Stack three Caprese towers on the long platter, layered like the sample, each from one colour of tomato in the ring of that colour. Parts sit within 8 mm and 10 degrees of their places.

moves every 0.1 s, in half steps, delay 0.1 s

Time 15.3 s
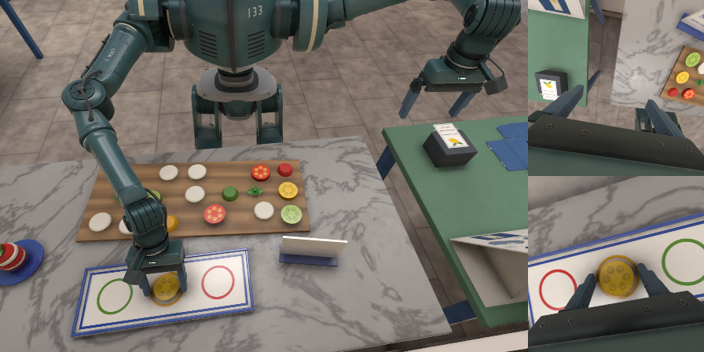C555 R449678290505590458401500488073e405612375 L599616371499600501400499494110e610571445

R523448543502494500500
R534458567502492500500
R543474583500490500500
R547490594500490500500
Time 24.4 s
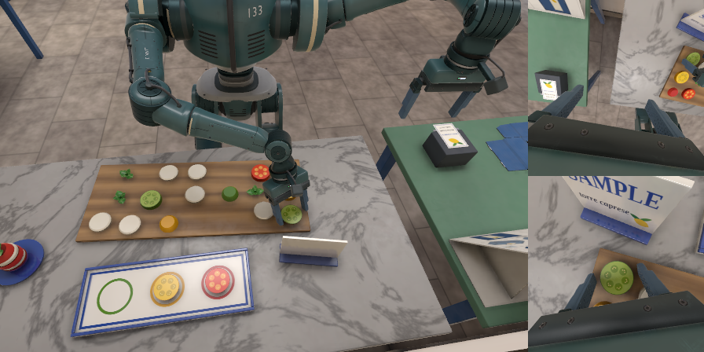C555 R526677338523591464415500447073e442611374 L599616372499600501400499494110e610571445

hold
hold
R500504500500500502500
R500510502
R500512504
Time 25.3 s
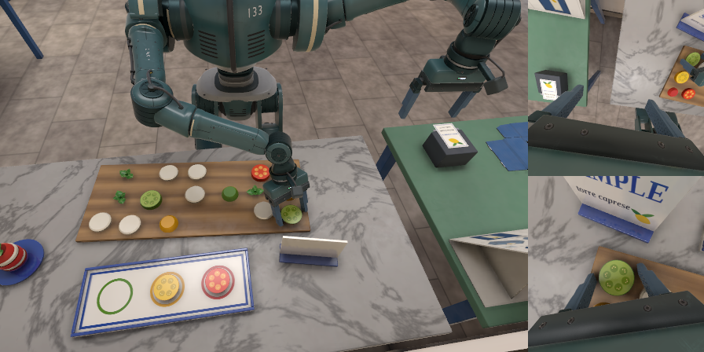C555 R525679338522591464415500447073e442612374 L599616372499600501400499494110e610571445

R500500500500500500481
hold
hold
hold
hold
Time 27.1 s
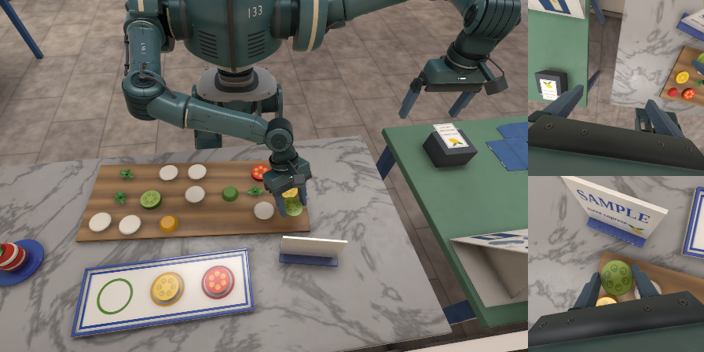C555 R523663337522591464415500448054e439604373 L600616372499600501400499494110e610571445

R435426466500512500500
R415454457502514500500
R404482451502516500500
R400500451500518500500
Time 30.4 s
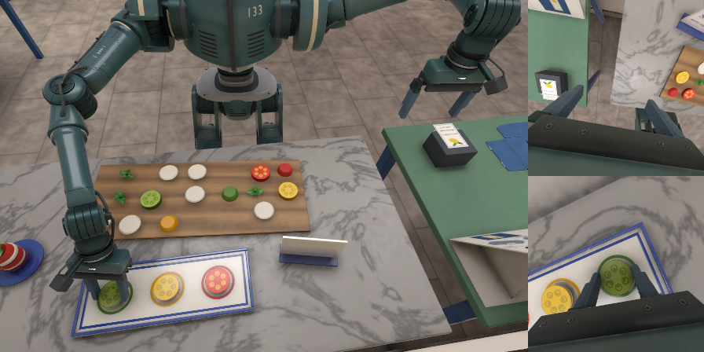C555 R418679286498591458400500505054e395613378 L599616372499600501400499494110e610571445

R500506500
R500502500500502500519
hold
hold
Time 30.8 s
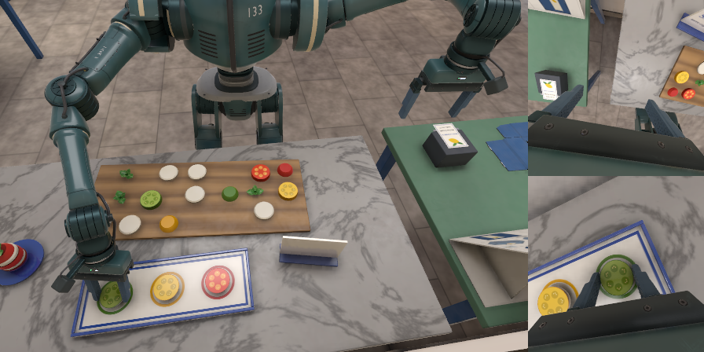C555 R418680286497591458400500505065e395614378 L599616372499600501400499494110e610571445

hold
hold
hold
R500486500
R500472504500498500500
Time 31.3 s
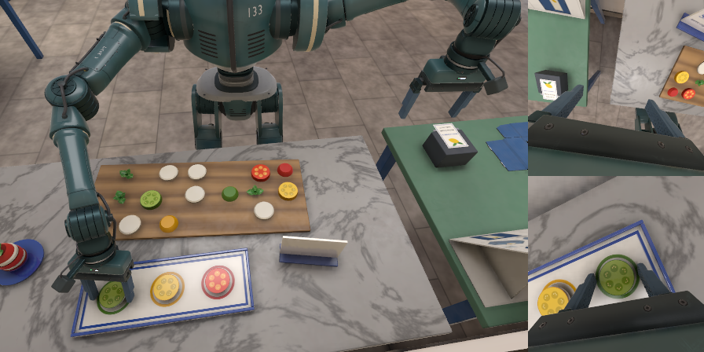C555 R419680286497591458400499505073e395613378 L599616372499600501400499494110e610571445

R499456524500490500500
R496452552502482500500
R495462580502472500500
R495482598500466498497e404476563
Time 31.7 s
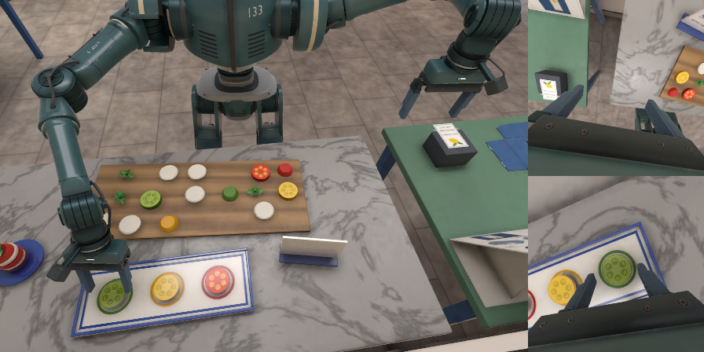C555 R418671293501591458400499497073e383608384 L599616371499600501400499494110e610571445

R495498608500462498500
R494508610502464498500
R497516604502464500500
R497522596502466500500
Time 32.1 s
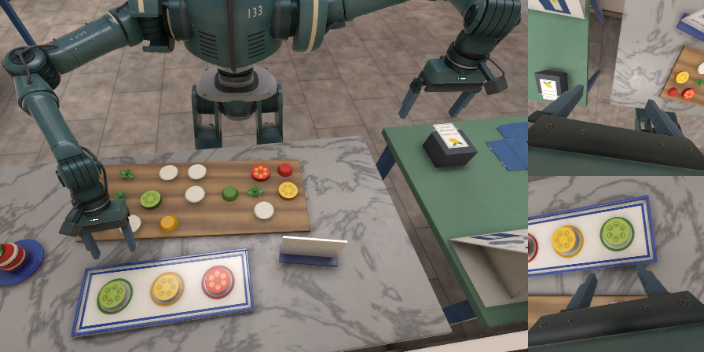C555 R417671315512590459404500471070e366606398 L599616372499600501400499494110e610571445

R497526580502472500500
R498526560502480498500
R499524534502488498500
R499520516
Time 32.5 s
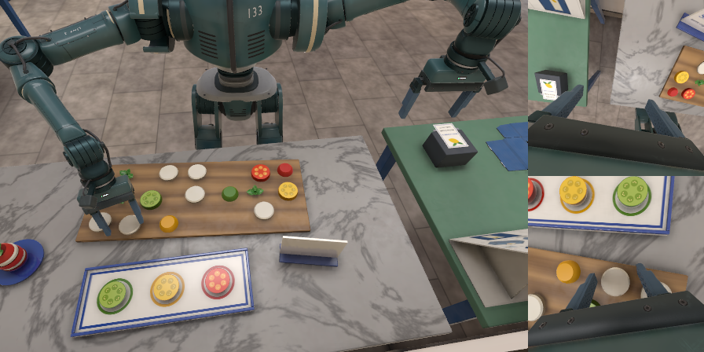C555 R417676330519591462411500455070e360608407 L599616372499600501400499494110e610571445

R500514506
hold
hold
hold
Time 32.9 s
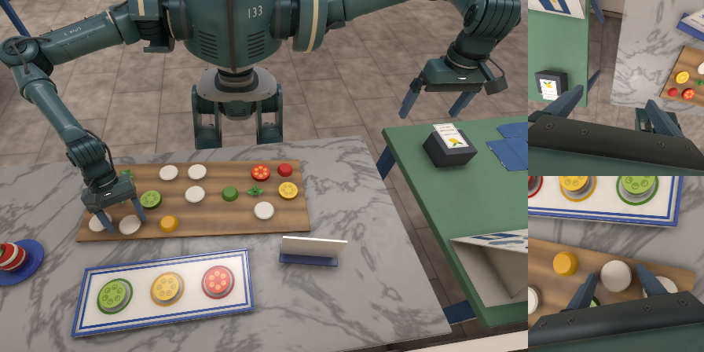C555 R417678331520591463411500454070e360608407 L599616372499600501400499494110e610571445

R502504498500500502500
R504506496
R502508498
R502506500
R500504500
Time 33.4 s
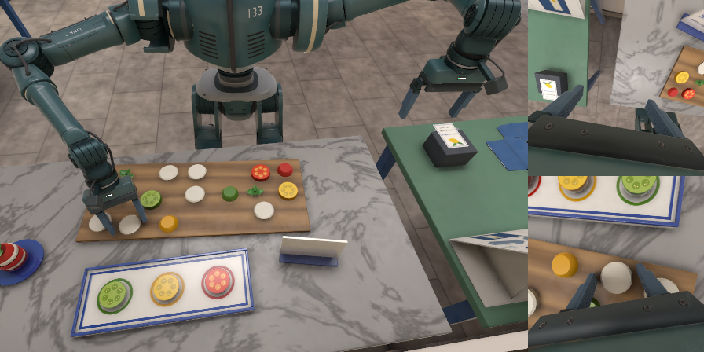C555 R417679330519591463411500454070e360609406 L599616372499600501400499494110e610571445

hold
R500502500
R502500500500500500484
R500500500
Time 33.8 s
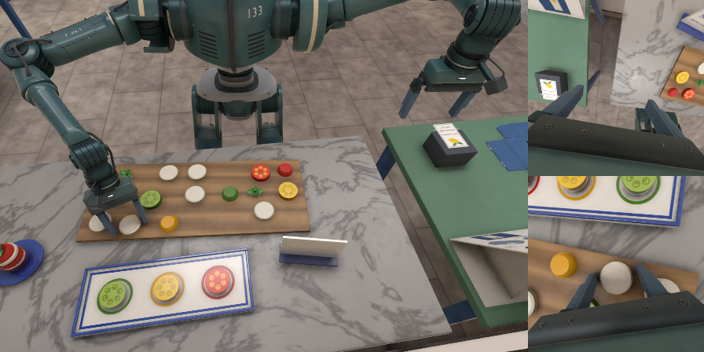C555 R417679330519591463411500454068e361609406 L599616372499600501400499494110e610571445

R500500500
hold
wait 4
R500488500
R500472496500502500500
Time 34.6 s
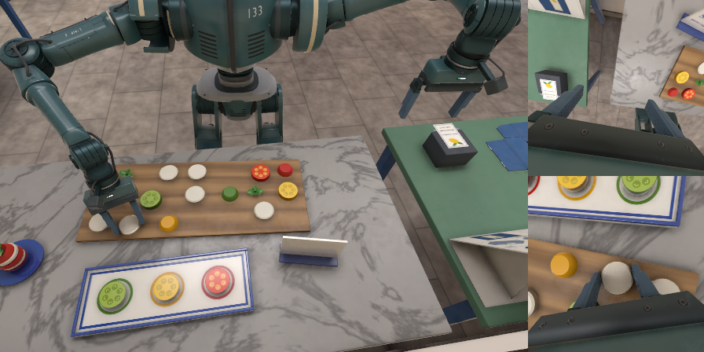C555 R417679330519591463411500454055e360609406 L599616372499600501400499494110e610571445

R501456474498510500500
R502452448500520500500e521484469
R502464424500530500500e538488449
R503482412500536500500e548492441
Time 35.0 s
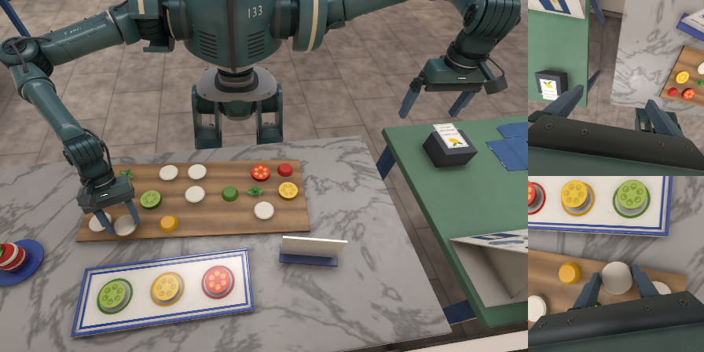C555 R417671323515591461407500463055e364606401 L599616372499600501400499494110e610571445

R503496410500538500500
R503498408498538500500
R503500414498536500500
R500500422498532500500
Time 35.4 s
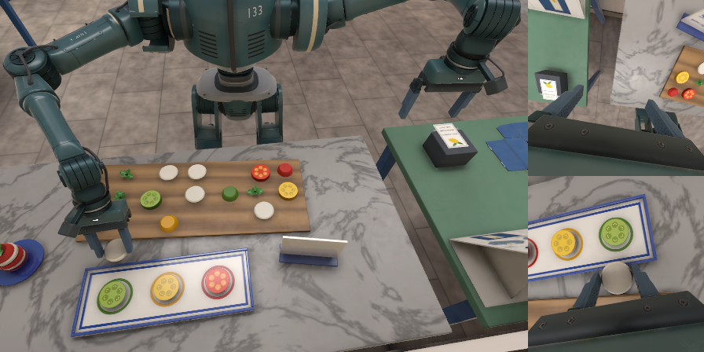C555 R418670302503591458400500492055e377607388 L599616372499600501400499494110e610571445

R500500442500524500500
R501500462500516500500
R501500482498508500500
hold
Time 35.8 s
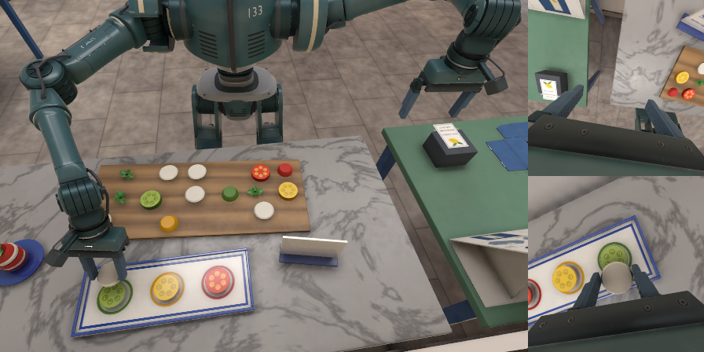C555 R418670293498591458400500504055e385608382 L599616371499600501400499494110e610571445

hold
R498504488
R501508476500500502500
R501516468
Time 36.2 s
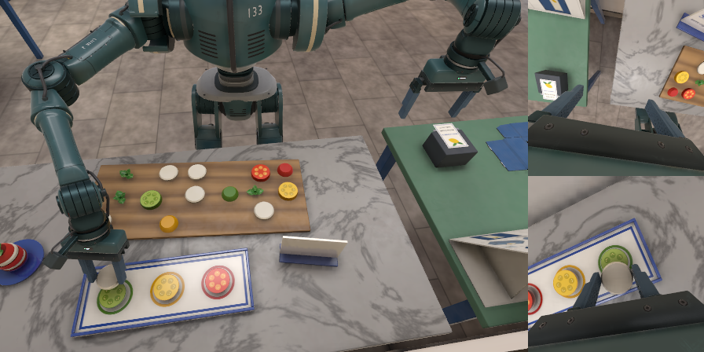C555 R418670291498590457400500505055e388608381 L599616372499600501400499494110e610571445

R501522468
R501524476
R500522486
R500518494
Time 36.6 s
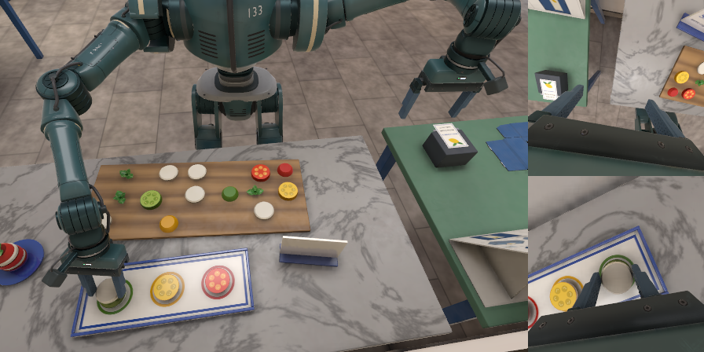C555 R418675286498591458400500505055e394612378 L599616371499600501400499494110e610571445

R500510498
R500504500
R500502500500500500515
R500502500
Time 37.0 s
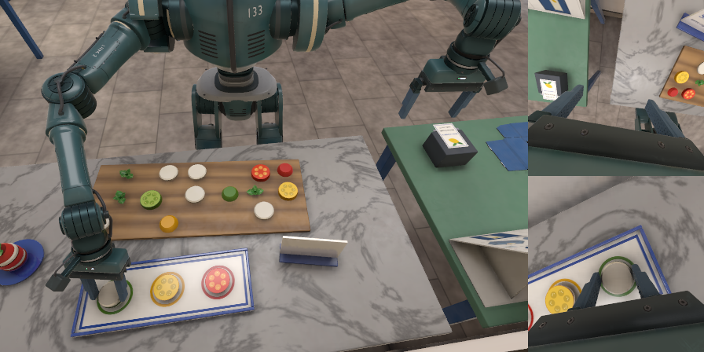C555 R418676286498590458400500505055e395612378 L599616372499600501400499494110e610571445

hold
hold
hold
hold
R500486500
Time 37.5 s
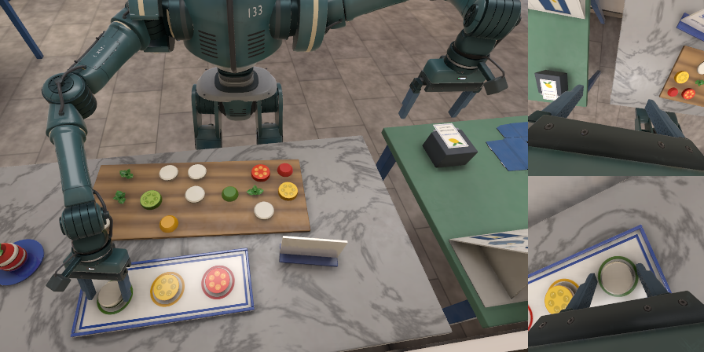C555 R418677286498591458400500505070e395612378 L599616372499600501400499494110e610571445

R500472504500502500500
R505458526500506500500
R510454554500512500500
R513460580500518500500
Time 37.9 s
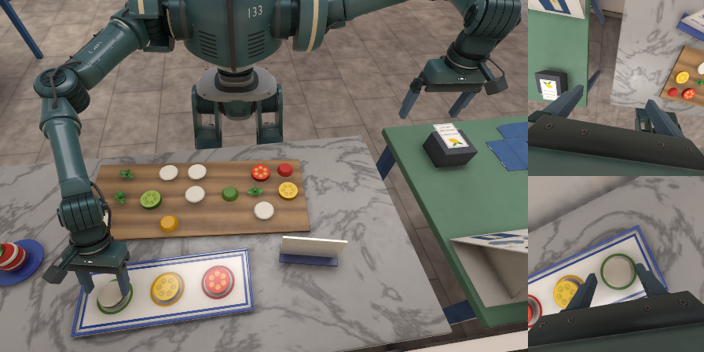C555 R419669291496590457400500509070e388608381 L600616371499600501400499494110e610571445

R515474597502522500500e441470534
R517488605502524500500e451476530
R519494607502526500500
R519500609502526500500
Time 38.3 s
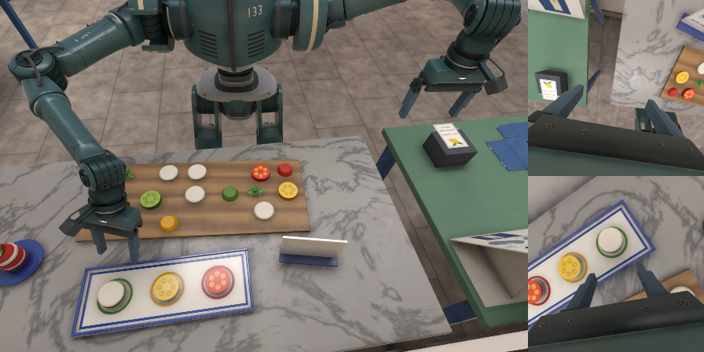C555 R423665312489590459403500525070e377603387 L599616372499600501400499494110e610571445

R519500609502524500500
R519506609502524500500
R519510609502524500500
R519514609502526500500e492502508
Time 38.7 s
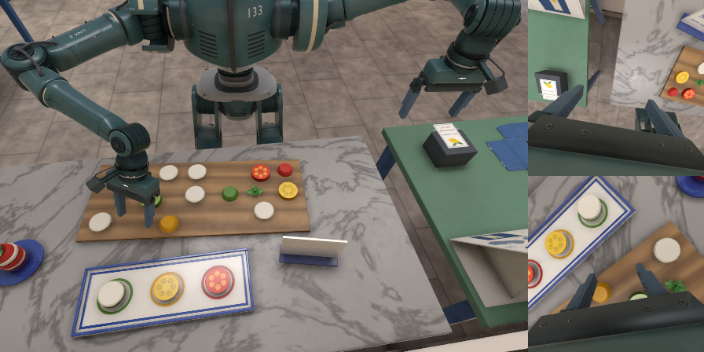C555 R427666334482590461409500542070e372603392 L599616372499600501400499494110e610571445

R519516609502526500500
R519518609502524500500
R519524607502524500500
R517526601502524500500
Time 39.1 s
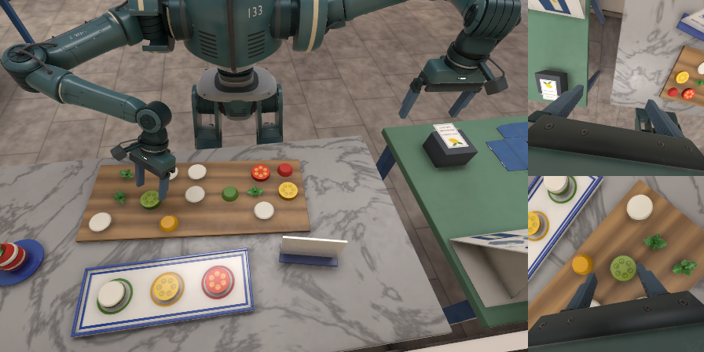C555 R430669356476590465418500557070e372606393 L599616372499600501400499494110e610571445

R517528593502522500500e516522487
R514528576502516500500e518518487
R510528558502512502500
R505524534502508500500
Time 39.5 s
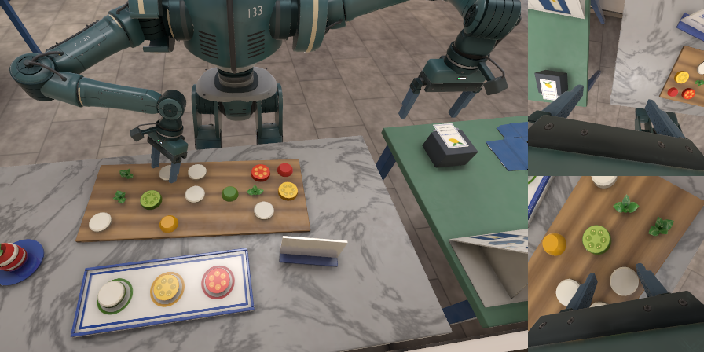C555 R433675372472591468426500567070e375610390 L599616372499600501400499494110e610571445

R501520516500504500500
R500512504
hold
hold
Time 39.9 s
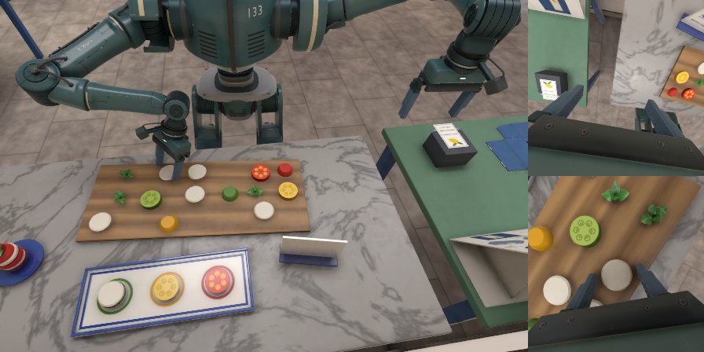C555 R433678374471591469427500568070e376612390 L599616372499600501400499494110e610571445

hold
R500502496
R498506494
R498508496
R498508500
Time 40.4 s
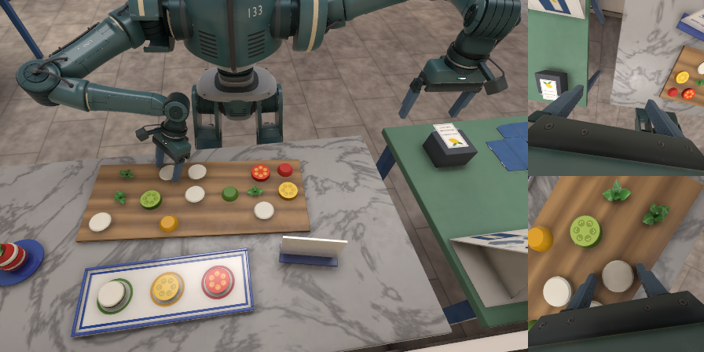C555 R433679373471591469427500568070e376612390 L599616372499600501400499494110e610571445

hold
hold
hold
R500500500502500500484
hold
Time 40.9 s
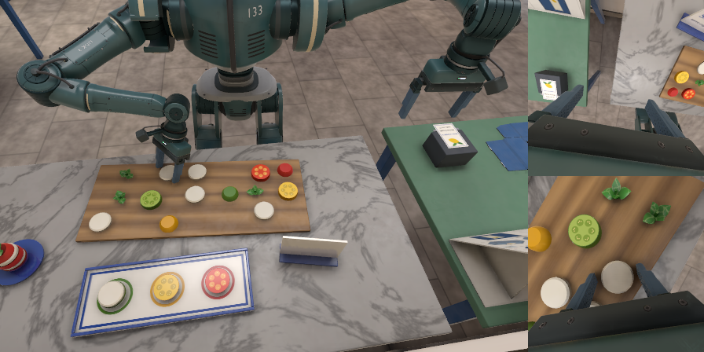C555 R433679373471591469427500568070e376613390 L599616372499600501400499494110e610571445

R500500500500500500500
hold
R500500500
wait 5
R500486500
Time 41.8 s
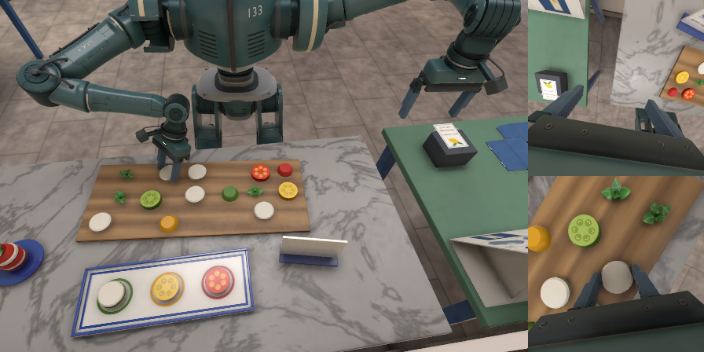C555 R433679373471591469427500568055e376613390 L599616372499600501400499494110e610571445

R500470496500498500500
R505450476500492500500
R510442450500484500500
R515448420500476500500
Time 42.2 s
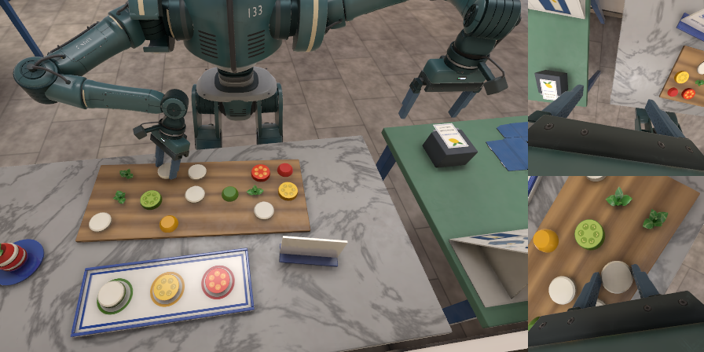C555 R434670369473591468423500564055e375608390 L599616372499600501400499494110e610571445

R517464402500468500500e504470494
R519476393500464500500e510474490
R522484389498464498500e514484488
R522490389498464498500e516490487
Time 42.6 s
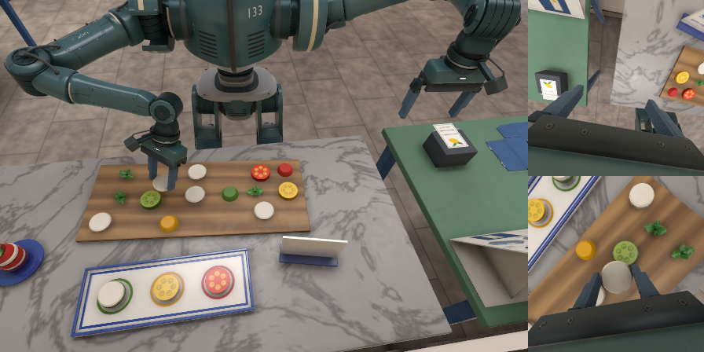C555 R437665350480591463411499547055e377603388 L599616372499600501400499494110e610571445

R520496389498462498500
R520502389498462500500
R522508389498464500500
R522514391498464500500
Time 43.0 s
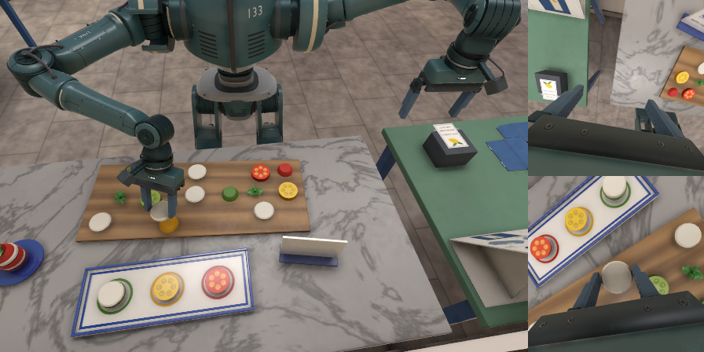C555 R441664327490591459402499522055e382603384 L599616372499600501400499494110e610571445

R521516393498464498500
R519518399498464498500
R517520408498468500500e553512474
R514518430498476500500
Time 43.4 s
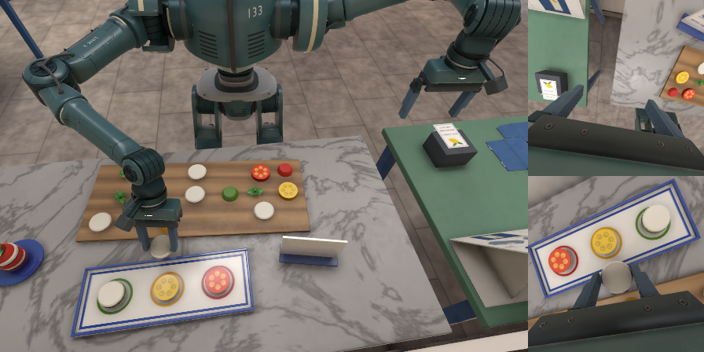C555 R446667305501591458400500497055e392606379 L599616372499600501400499494110e610571445

R509512456498486500500
R505508480
R500502494500498500500
R500500500
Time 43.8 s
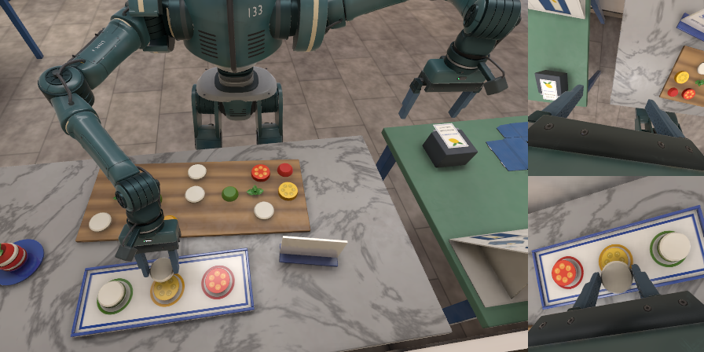C555 R447669297505591458401500488055e397607377 L599616371499600501400499494110e610571445

hold
R500502498498500500500
R502504490
R503510480
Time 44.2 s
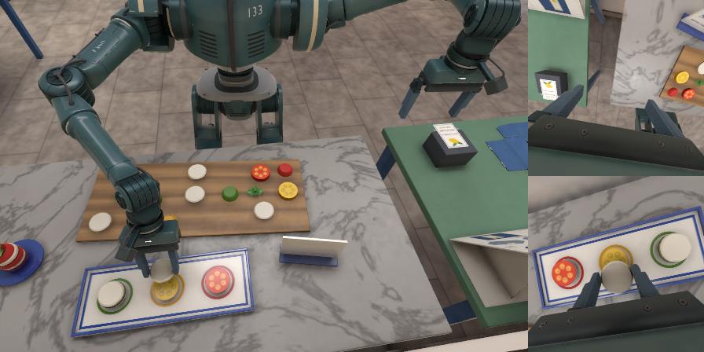C555 R447670297505591458401500487055e397608377 L599616372499600501400499494110e610571445

R505516470
R507522468
R505526476
R502524488
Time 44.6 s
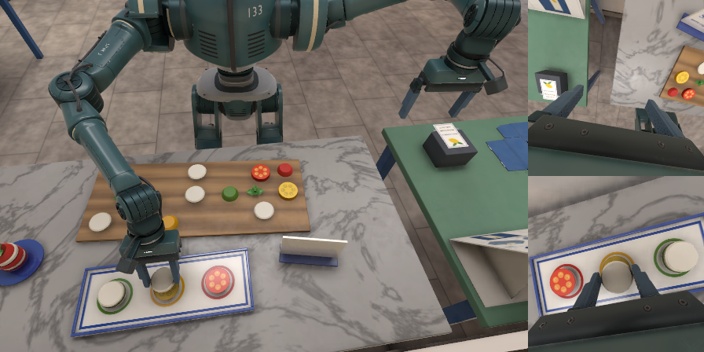C555 R448673291505591458401500487055e404611375 L599616371499600501400499494110e610571445

R500518496
R500510498
R500506500
R500502500500500500515
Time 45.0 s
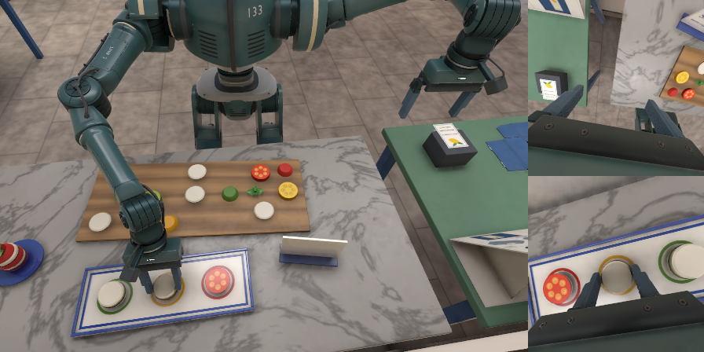C555 R448676290505591458401500487055e405612375 L599616372499600501400499494110e610571445

hold
hold
hold
hold
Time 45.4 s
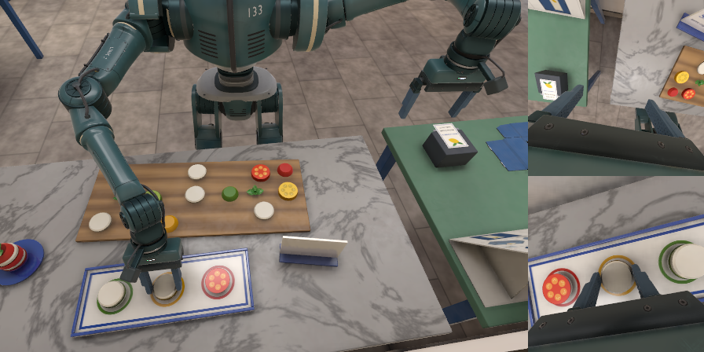C555 R448677290505591458401500487057e405612375 L599616372499600501400499494110e610571445

hold
hold
hold
R500484500
R502468506
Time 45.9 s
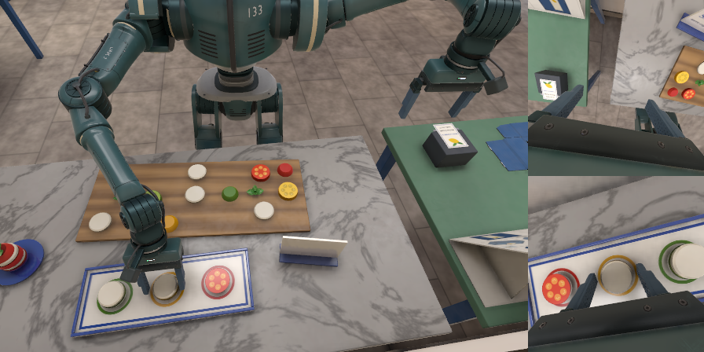C555 R448677290505591458401500487070e405612375 L599616372499600501400499494110e610571445

R505456534500496500500
R510456570500494500500
R513466596500492500500
R514484611500492500500
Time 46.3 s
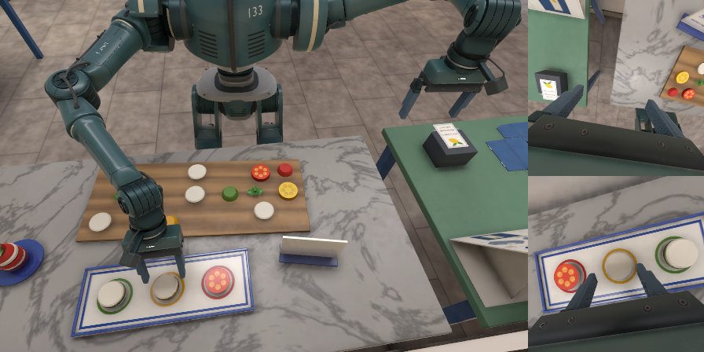C555 R450668300507590457401500485070e394606378 L599616371499600501400499494110e610571445

R516498617502490500500
R516506619502490500500e451490526
R516512619502490500500
R516520619502492500500
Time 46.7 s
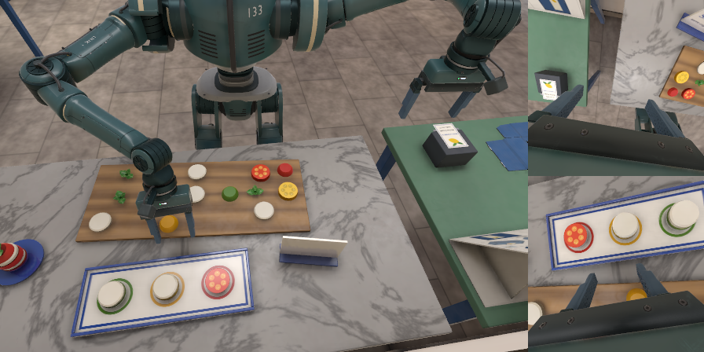C555 R453667323509590458402500478070e383604384 L599616372499600501400499494110e610571445

R516526615502492500500
R515532607502492500500
R511532588502492500500
R510530568502494500500e494514506
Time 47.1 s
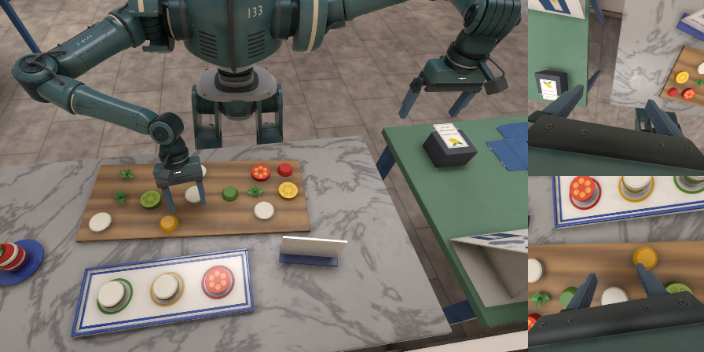C555 R456673346512590459404500472070e378608387 L599616372499600501400499494110e610571445

R507526542e502508500
R503522522
hold
R500504500500498500500
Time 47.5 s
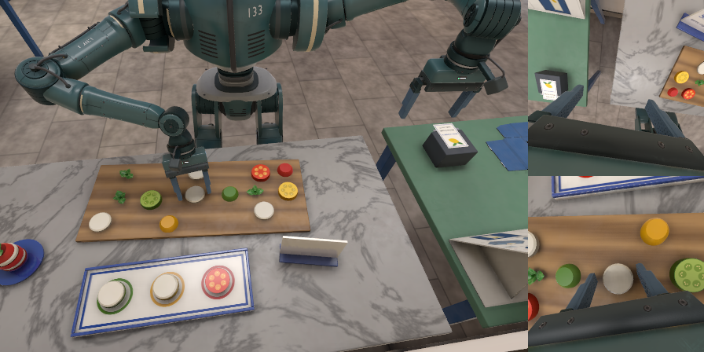C555 R457677354513590459404500471070e378610387 L599616372499600501400499494110e610571445

hold
hold
R498504504
R496508506502500500500
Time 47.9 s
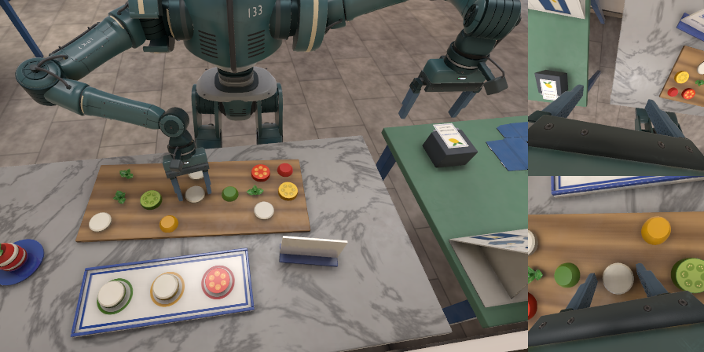C555 R457678354513590459405500470070e378610388 L599616372499600501400499494110e610571445

R498510504
R500508500
R500506500
hold
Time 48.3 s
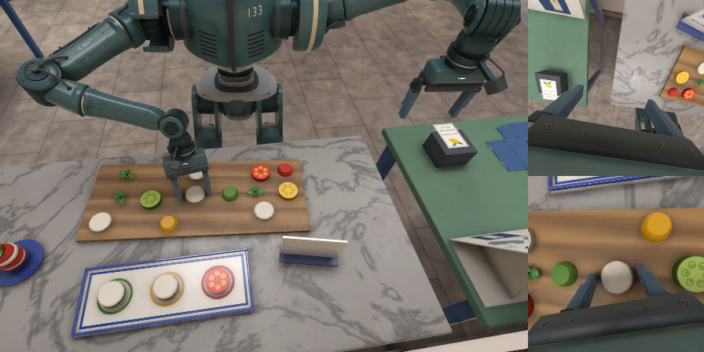C555 R457679354513591460405500470070e378611388 L599616372499600501400499494110e610571445

hold
R500500500500500500484
hold
hold
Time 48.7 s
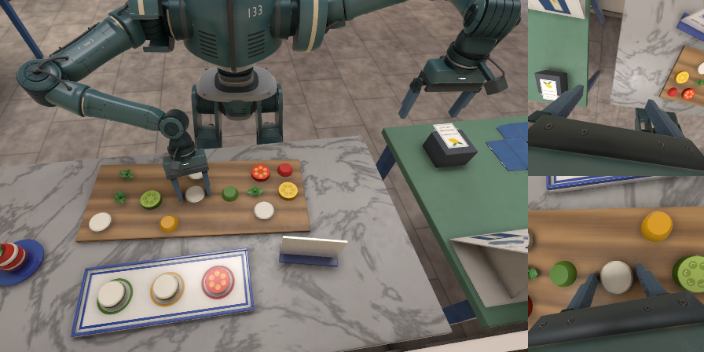C555 R457680354513591460405500470059e378611388 L599616372499600501400499494110e610571445

hold
hold
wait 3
R500484500
R502468496
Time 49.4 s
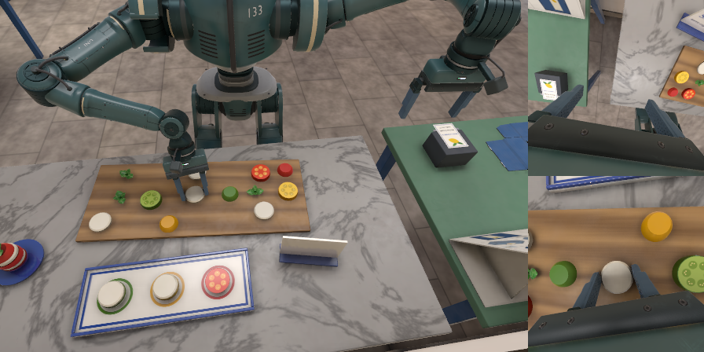C555 R457680354513591460405500470055e378610388 L599616372499600501400499494110e610571445

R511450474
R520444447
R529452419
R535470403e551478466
